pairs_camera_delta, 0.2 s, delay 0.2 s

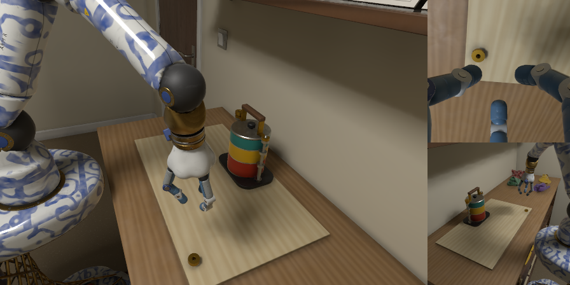R -37 116 555, 5 80 60, 100 -9 4, 38, tips 0 -27 147, 23 13 147, -23 14 147. Base. Camera 589, 5 -84 -54

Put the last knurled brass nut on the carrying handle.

position x=-8 y=+93 z=+15 rotation rx=-1.1 ry=+2.5 rz=+2.4 grip=+1 thumb thumb_x=+0 thumb_y=+0 thumb_z=+0 index index_x=+0 index_y=+0 index_z=+0 middle middle_x=+0 middle_y=+0 middle_z=+0 | base forward=+0 left=+0 turn_left=+0.0
